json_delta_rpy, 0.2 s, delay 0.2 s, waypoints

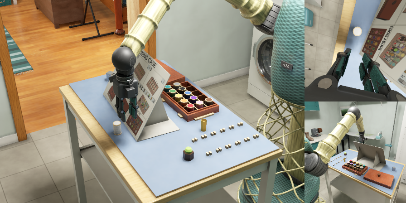R 902 -177 143, 0 -1 -100, -99 14 0, 35. Base. Camera 1631 1028 1032, -49 -70 -51, -81 59 -3

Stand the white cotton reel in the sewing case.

{"arm": {"position": {"x": 4.9, "y": -74.8, "z": -35.7}, "rotation": {"roll": 0.5, "pitch": -0.4, "yaw": 0.2}, "grip": 0.32}, "base": {"forward": 0.3, "left": 0.0, "turn_left": 0.0}}
